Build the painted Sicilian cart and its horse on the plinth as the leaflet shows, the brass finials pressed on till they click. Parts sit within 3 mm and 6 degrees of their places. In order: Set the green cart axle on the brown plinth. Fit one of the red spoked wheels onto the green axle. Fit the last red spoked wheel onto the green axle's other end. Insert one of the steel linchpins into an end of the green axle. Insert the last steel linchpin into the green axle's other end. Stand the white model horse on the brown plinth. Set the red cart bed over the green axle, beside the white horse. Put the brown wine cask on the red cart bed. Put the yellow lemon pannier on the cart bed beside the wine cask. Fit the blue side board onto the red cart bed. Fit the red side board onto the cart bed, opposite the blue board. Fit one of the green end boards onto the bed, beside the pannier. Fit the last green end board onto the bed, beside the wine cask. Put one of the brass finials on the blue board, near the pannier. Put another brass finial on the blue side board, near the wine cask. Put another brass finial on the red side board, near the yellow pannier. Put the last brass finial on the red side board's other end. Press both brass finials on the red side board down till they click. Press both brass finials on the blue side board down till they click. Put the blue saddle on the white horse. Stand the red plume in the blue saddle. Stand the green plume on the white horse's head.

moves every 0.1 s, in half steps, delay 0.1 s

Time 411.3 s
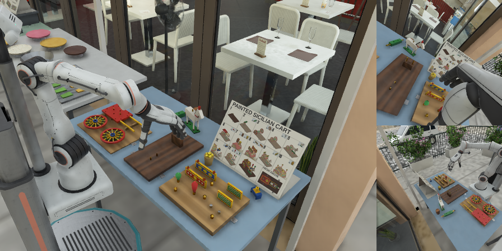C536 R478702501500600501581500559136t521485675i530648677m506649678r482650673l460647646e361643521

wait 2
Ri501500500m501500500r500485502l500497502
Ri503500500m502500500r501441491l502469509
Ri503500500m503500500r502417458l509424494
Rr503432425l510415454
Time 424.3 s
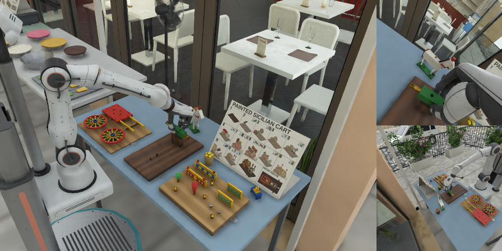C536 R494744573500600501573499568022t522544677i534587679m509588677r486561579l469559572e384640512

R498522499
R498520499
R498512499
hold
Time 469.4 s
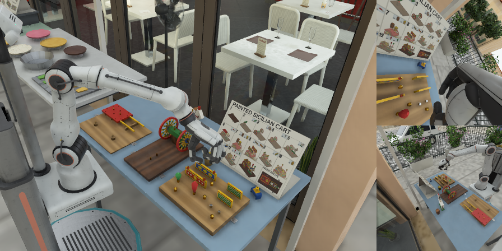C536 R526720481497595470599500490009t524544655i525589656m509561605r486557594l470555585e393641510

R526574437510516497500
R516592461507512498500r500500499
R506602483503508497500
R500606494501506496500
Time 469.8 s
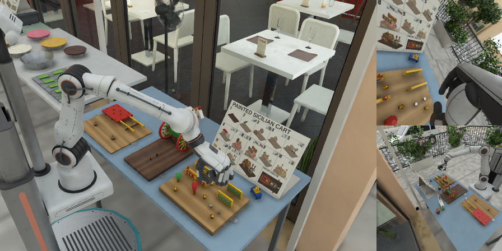C536 R532735467494598480598502478009t524544655i525589656m509561605r486557594l470555585e405643505

R497600501501504498500
R499580502501502498500
R497554501501502498500
R497524501
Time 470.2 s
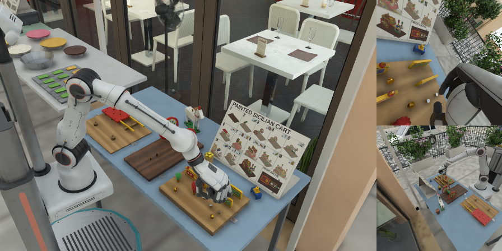C536 R532755466494598482597501474009t524544655i525589656m509561605r486557594l470555585e412646504

hold
hold
hold
hold
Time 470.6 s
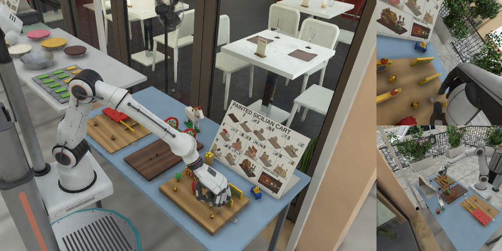C536 R532758467494598482597501474009t524544655i525589656m509561605r486557594l470555585e413646503

hold
R497498503
hold
hold
hold
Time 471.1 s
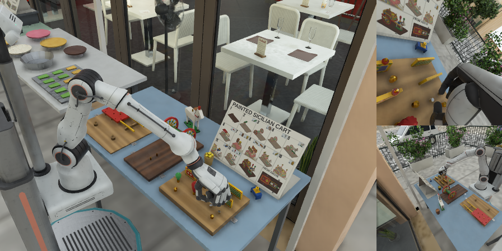C536 R532758467494598482597501474009t524544655i525589656m509561605r486557594l470555585e412646503

R497516501
R499532504
R499538504
R499528502
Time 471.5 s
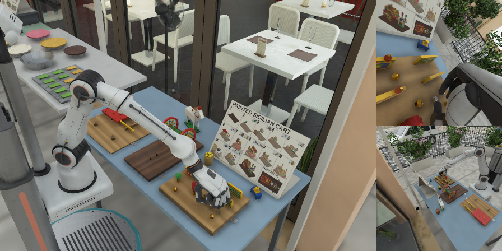C536 R532763467494598482597501474009t524544655i525589656m509561605r486557594l470555585e414647503

R498516499
hold
hold
Rt500503500i500498501
Rt500505500i500496501
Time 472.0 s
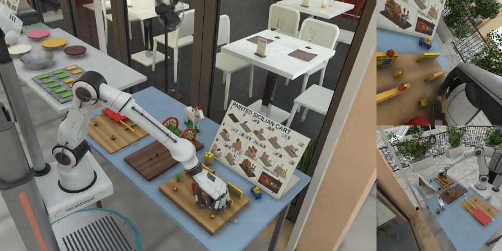C536 R532766467494598482597501474009t524544655i525589656m509561605r486557594l470555585e416648503

Ri500495500
Rt500503500i500495500
Rt500503500i501495500
Ri501495500
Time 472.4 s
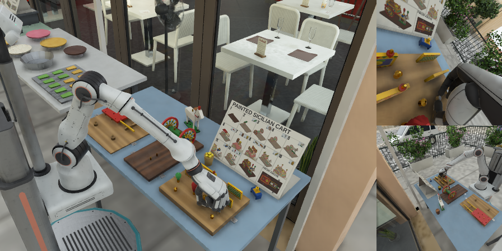C536 R532766467494598482597501474002t524549655i525584657m509561605r486557594l470555585e416648503

Rt500503500i500495500
Rt500499499i500499499
Rt500502498i500498499m500501499r500500498l500500499
Rt501504497i501497498m500500495r500500496l501500496
